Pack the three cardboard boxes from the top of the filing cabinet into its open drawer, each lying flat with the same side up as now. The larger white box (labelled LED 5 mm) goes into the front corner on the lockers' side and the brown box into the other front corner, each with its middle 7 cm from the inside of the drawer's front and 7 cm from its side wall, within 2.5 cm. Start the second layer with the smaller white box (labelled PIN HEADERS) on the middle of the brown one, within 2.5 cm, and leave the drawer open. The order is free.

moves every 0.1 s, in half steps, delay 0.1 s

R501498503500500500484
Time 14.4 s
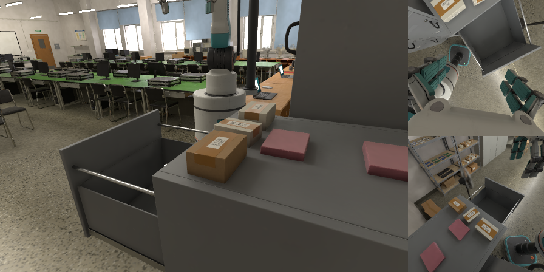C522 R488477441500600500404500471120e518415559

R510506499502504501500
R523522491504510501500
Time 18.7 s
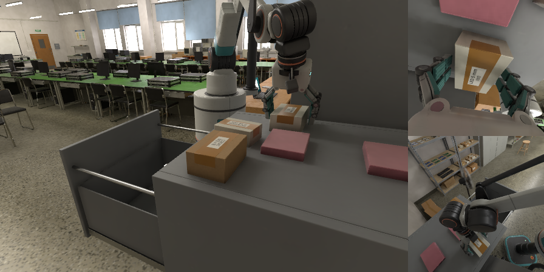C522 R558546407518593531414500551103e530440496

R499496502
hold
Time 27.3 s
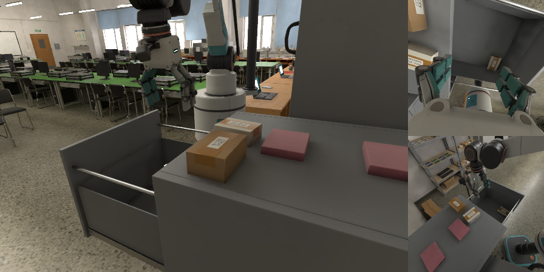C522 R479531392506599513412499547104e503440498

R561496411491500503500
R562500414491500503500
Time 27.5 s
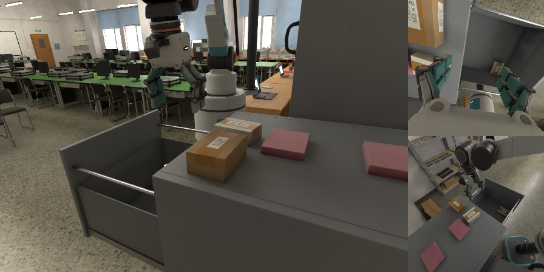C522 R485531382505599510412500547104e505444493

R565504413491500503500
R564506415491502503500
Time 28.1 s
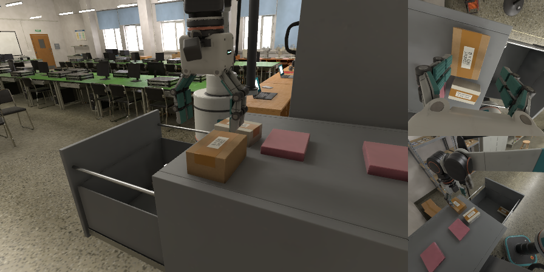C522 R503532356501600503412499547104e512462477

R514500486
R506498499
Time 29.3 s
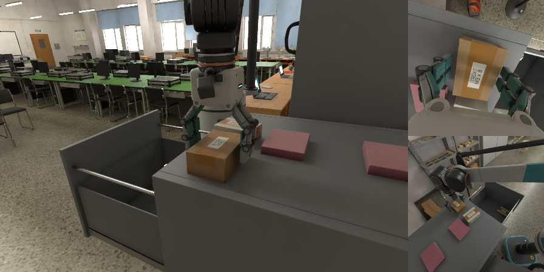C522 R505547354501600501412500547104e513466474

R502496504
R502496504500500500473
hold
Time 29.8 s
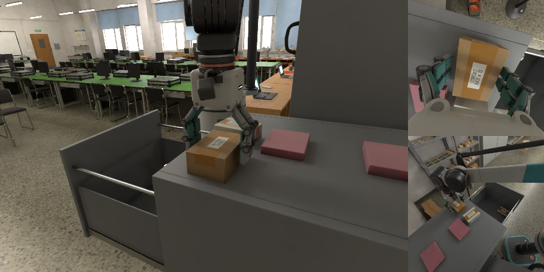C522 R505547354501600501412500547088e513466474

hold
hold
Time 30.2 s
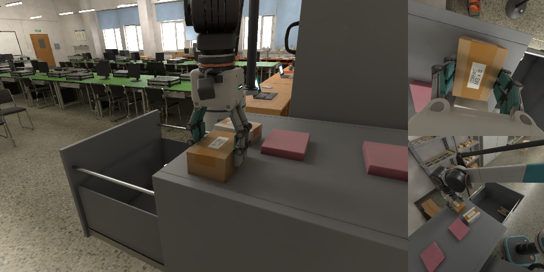C522 R505546354501600501412500547079e513467474

R494442508
R482438517
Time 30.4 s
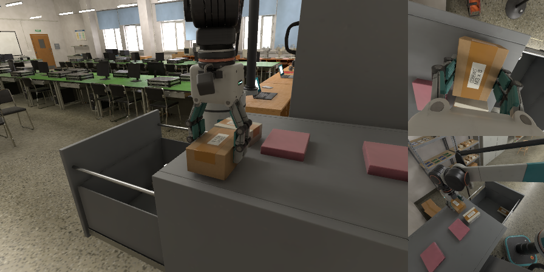C522 R505541354501600502412500547079e513465475

R482452517
R492476509
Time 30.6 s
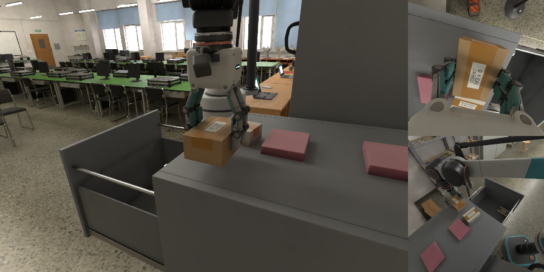C522 R502535355501600501412500547079e512462477

hold
hold
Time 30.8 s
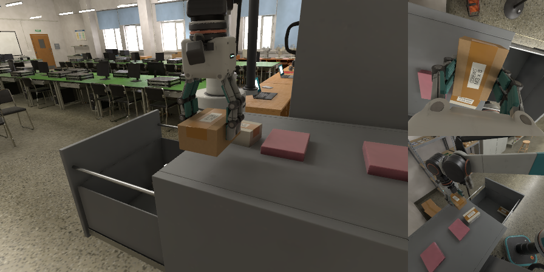C522 R501534356501600501412500547079e512463476

hold
R482494519
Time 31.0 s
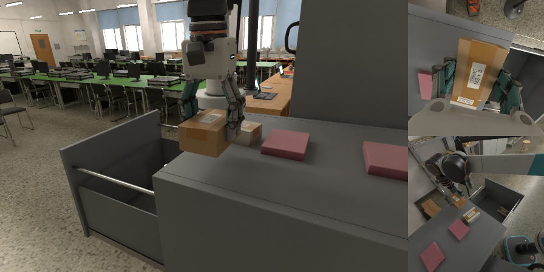C522 R502534355501600501412500547079e512463477

R460494536
R435492551
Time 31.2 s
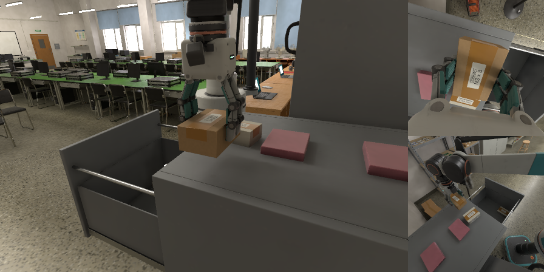C522 R499534357501600501412500547079e510459479

R421492558
R413494562
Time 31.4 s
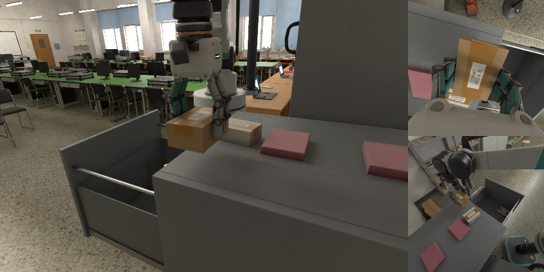C522 R491534363501600501412500547079e507454484

R414496565
R412498567
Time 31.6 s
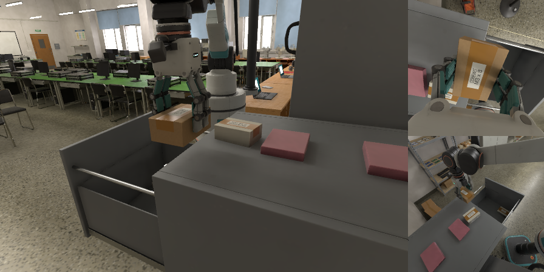C522 R481534370501600501412501547079e503449488

R412502567
R414514565
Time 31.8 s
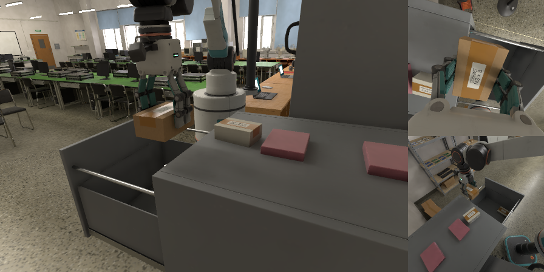C522 R471534377501600501412501547079e500446493

R417530560
R424550553
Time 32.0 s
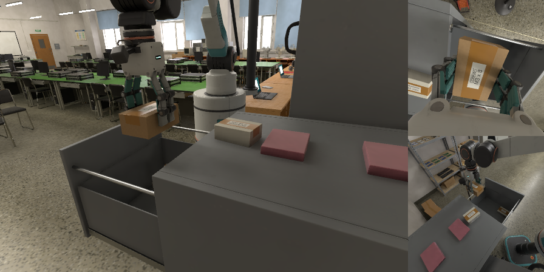C522 R461537384501600501412501547079e496444495

R435566548
R447582539
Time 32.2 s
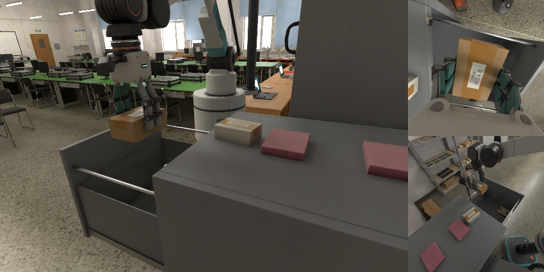C522 R453544389501600501412501547079e493445496

R458590530
R467596524
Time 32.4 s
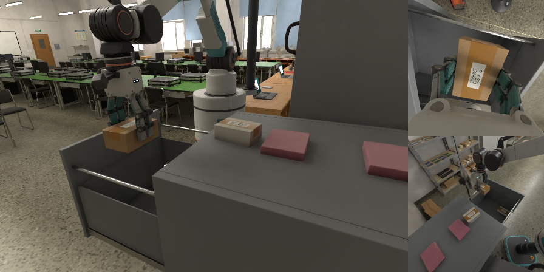C522 R447554393501600501412501547079e489448494

R473600518
R477602516
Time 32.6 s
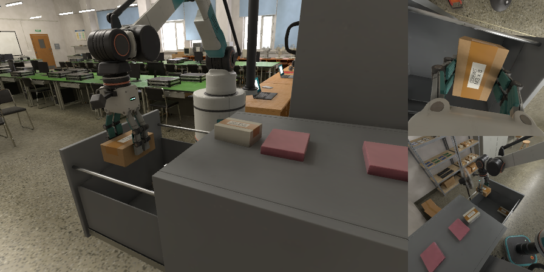C522 R443565395501600501412500547079e486452491

R477600516
R476600518
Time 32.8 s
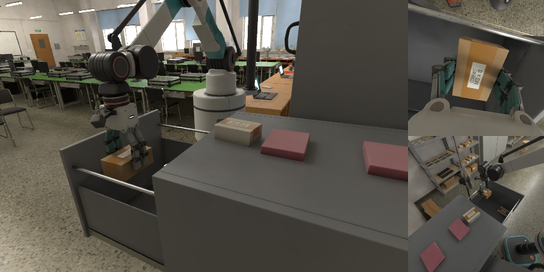C522 R441577396501600501412500547079e483458488

R476600518
R477600513
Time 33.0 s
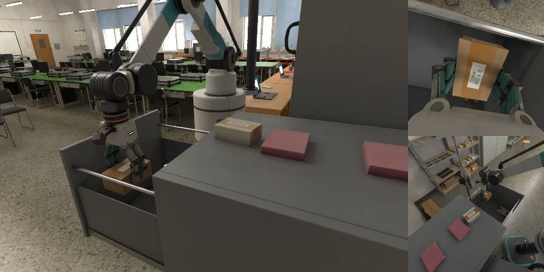C522 R438589398501600501412500547079e480464485

R476602508
R472602503
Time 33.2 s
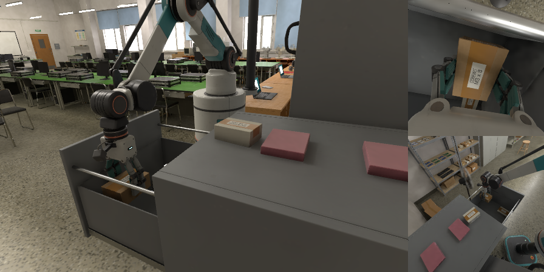C522 R435601399501600501412500547079e477472481

R472596498
R481584499
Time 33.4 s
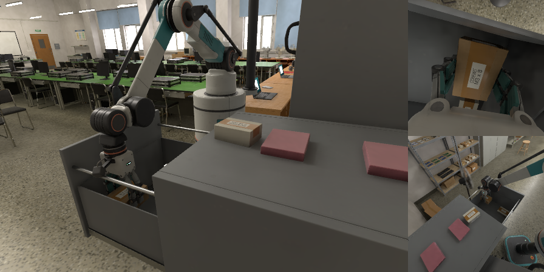C522 R432613398501600502412500547079e473482478

R492568502
R498548503
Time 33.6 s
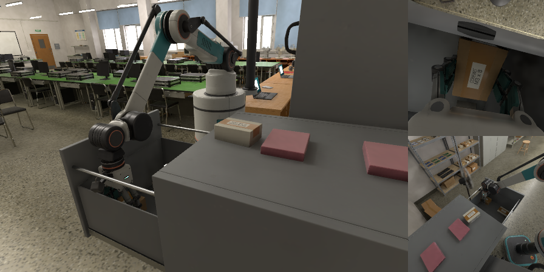C522 R430622398501600502412500547079e472488476

R501530503499500502517
R501512503
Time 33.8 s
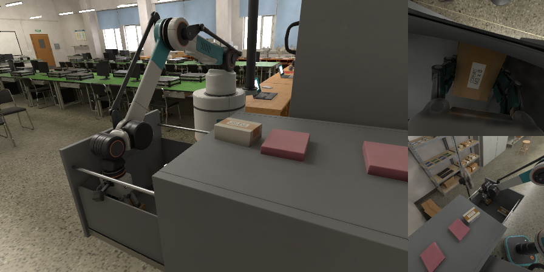C522 R429628398501600502412500547079e471492475

hold
hold
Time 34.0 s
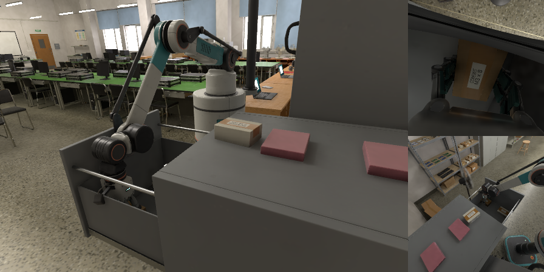C522 R429629398500600501412500547091e471492475

hold
hold
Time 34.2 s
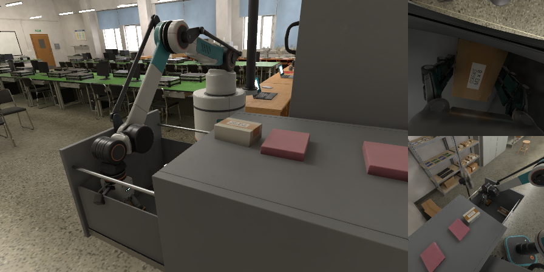C522 R429629398500600501412500547096e471492475

R502474501
R503450502
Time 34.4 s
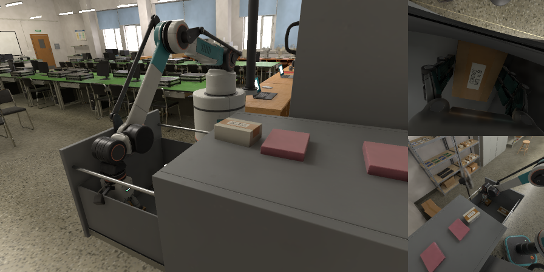C522 R429628398500600501412500547096e472491476

R505426503
R508408503
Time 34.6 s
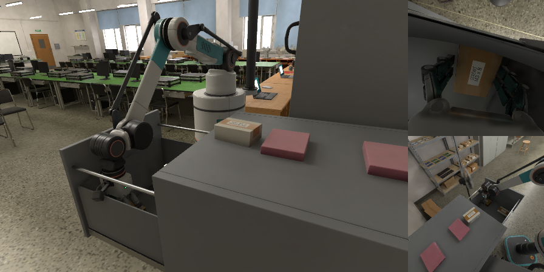C522 R430622398500600501412500547096e473485477

R518398502
R527396503
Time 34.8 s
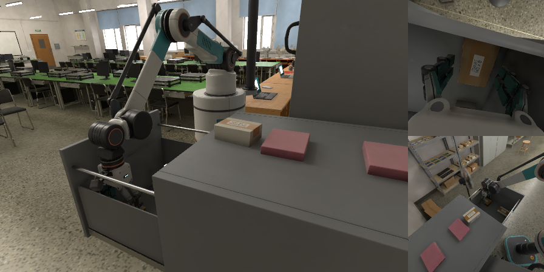C522 R430611398500600501412500547096e475476480

R534396503500494500500
R538396504500486500500
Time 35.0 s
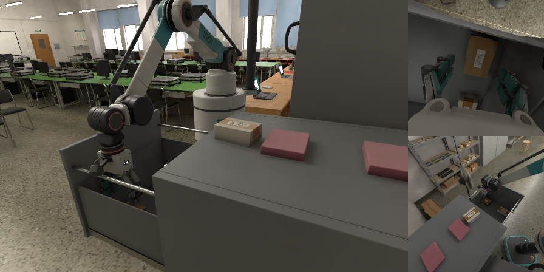C522 R434600398500600501411500546096e478468483

R540398505500478500500
R540400508498472499500
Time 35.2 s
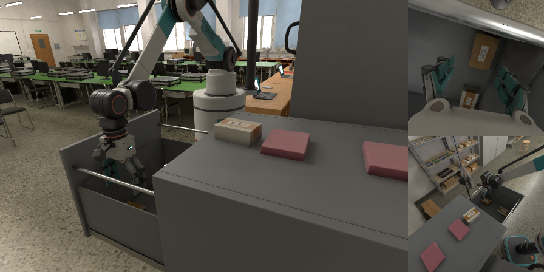C522 R438589398500600501408500540096e482460487

R542400509498468499500
R543400507500466500500
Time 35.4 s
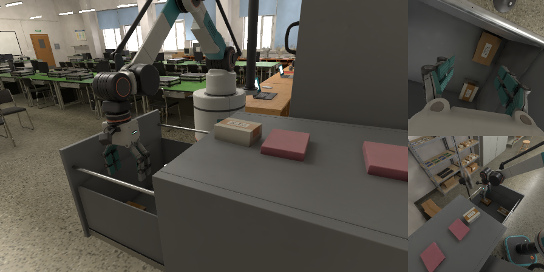C522 R442578399500600501405500530096e486453491

R543400507500464500500
R546402507500464500500
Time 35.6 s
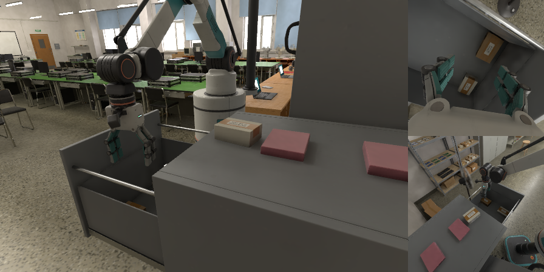C522 R447568399500600501401500517096e490447495

R550404504500464500500
R555410503498464499500
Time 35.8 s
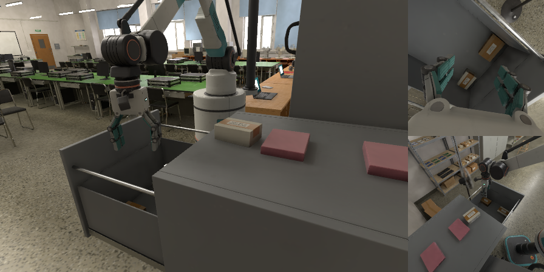C522 R451557400500600501400500503096e494441500

R562420501498462499500
R567430497500462500497
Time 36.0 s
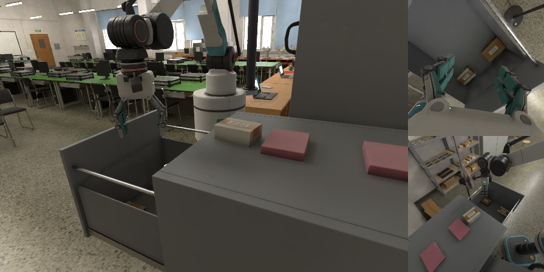C522 R458548400500600501401500489096e497437504

R573442491500464500497
R579452490498464499500
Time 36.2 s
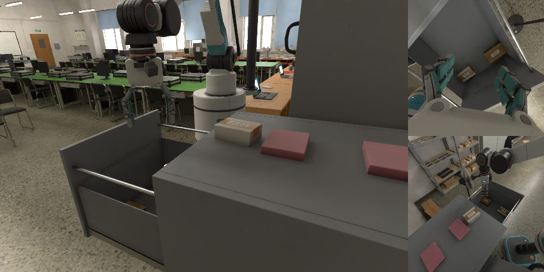C522 R465541399500600501403500475094e501435506

R585464487498462499500
R591472486498464499500
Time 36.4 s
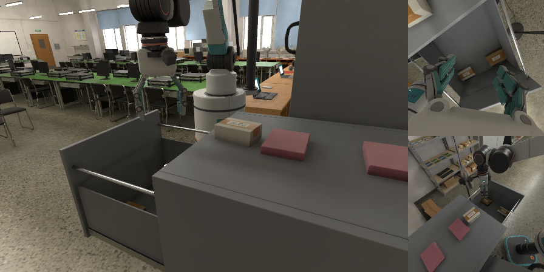C522 R474536397500600501408500462093e505433507

R596482482500464500500
R601492478500464500500
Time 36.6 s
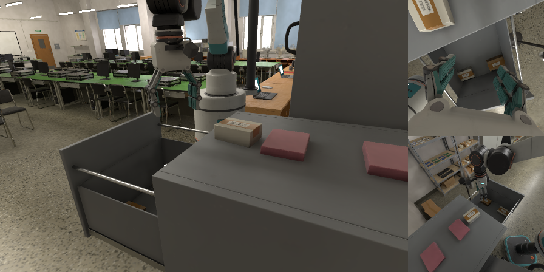C522 R484534395500600500414500449093e509433507

R603500475498466499500
R602502477498466499500
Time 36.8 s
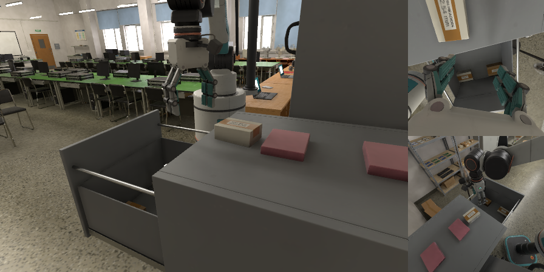C522 R495534392499600500422500438093e512433505

R595502479499468497500
R586502483499472497500
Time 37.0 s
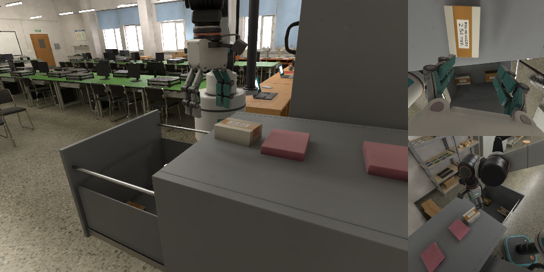C522 R506534390499600500430500428093e516434504

R564502487498480499500
R540500493500486500500
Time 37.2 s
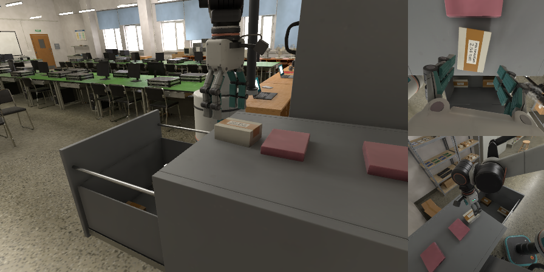C522 R515535387500600500438500422093e518435502

R520498499
hold
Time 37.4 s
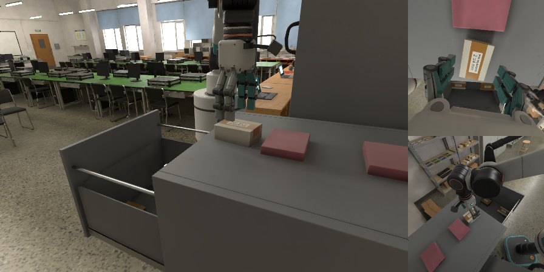C522 R519535387500600500442500419093e519435502

R498498503498500499500
hold
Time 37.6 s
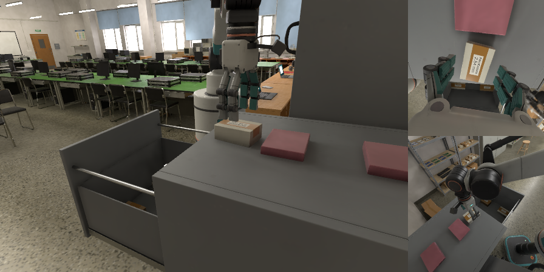C522 R519535387500600500442500419093e519435502

R501500503
R501512503
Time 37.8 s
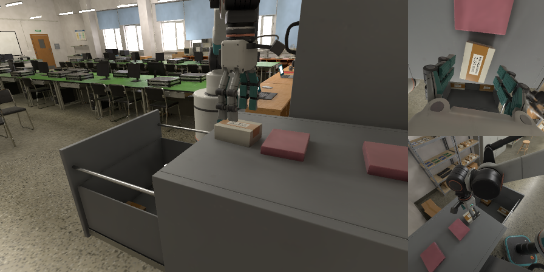C522 R519535387500600500442500419093e519435502

R499528502
R498538503
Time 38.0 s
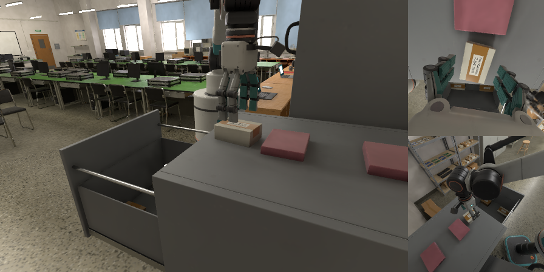C522 R519538387500600500442500419093e519436501

R498542503
R498536503
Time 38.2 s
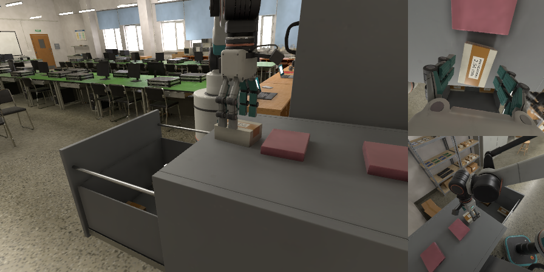C522 R519543387500600500442500419093e519438499

R499526504
R499512504
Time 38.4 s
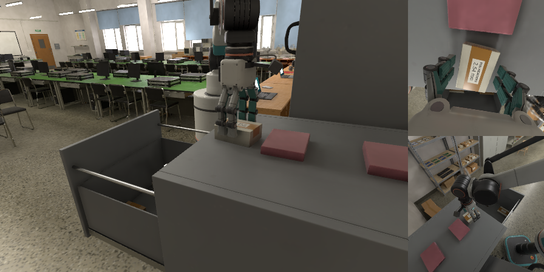C522 R519547387500600500442500419093e519438498

hold
hold
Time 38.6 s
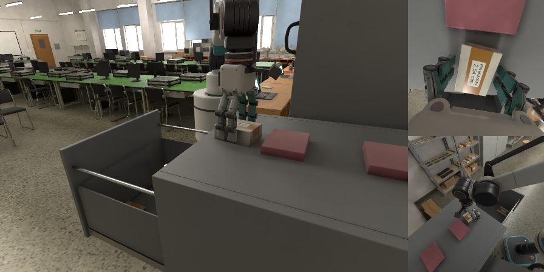C522 R518548387500600500442500419093e519439498

R501496503500500500474
hold
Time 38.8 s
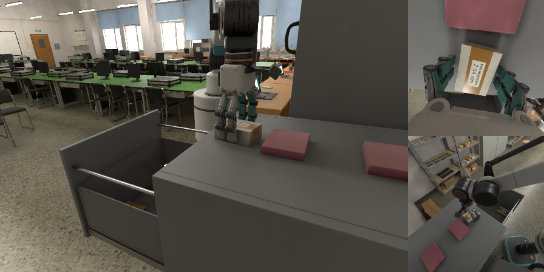C522 R518548387500600500442500419092e519439498

hold
hold
